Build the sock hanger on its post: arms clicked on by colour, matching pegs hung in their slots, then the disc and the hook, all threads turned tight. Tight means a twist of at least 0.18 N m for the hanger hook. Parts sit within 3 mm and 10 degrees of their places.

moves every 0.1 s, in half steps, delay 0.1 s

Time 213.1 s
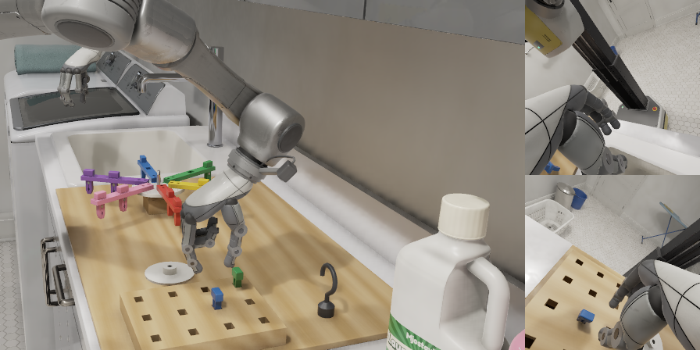C517 R484612481505600504404506473019t515526634i516576636m507546580r489544571e449512445 L375592696500600500538500592038t514477634i526423636m507423636r489457571e315504696

R501508488e512514516
hold
hold
R496498500500500500500
hold
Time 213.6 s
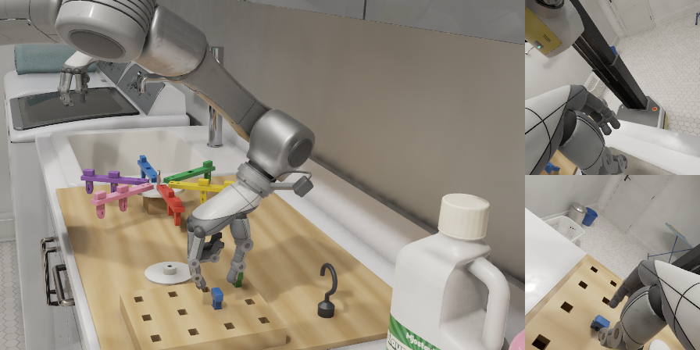C517 R485615477500600500407500464019t515526634i516576636m507546580r489544571e451514448 L375592696500600500538500592038t514477634i526423636m507423636r489457571e314504696

R500506500t500502501i500495500
R500518502500502500500t501504501i500494500
R500522502t501504500i500494499
R498520500t501506500i500494500
R498514498t501505500i500495500
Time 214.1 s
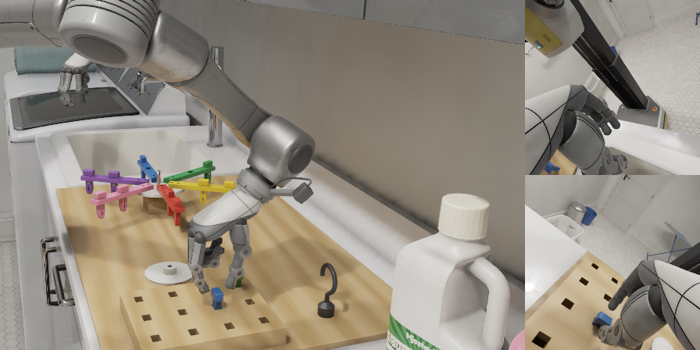C517 R485618478500600501407500464013t515529634i516571636m507546580r489544571e452516449 L375592696500600500538500592038t514477634i526423636m507423636r489457571e315504696

R498508498t501504500i501495500
Rt501505500i501494500
Rt501505500i501495500
Rt501505500i500495500
Rt500502499i500496499
